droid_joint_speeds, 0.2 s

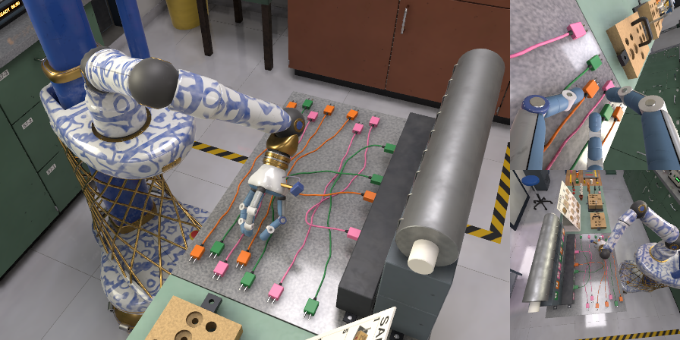R joints 8 63 53 101 84 -97 29, 558 47 854, 34 -74 -58, -66 -63 41, 35, tips 0 -25 147, 22 13 146, -22 13 146. Torso joints 492. Base. Camera 1103 -331 1754, -55 40 -73, 64 77 -6

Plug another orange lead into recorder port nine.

[0.10, 0.07, -0.21, 0.06, -0.24, 0.16, -0.02, 0.76, 0.000, 0.000, 0.000, 0.000, 0.000, 0.000, 0.000, 0.000, 0.000, 0.000, 0.000, 0.000, 0.00]
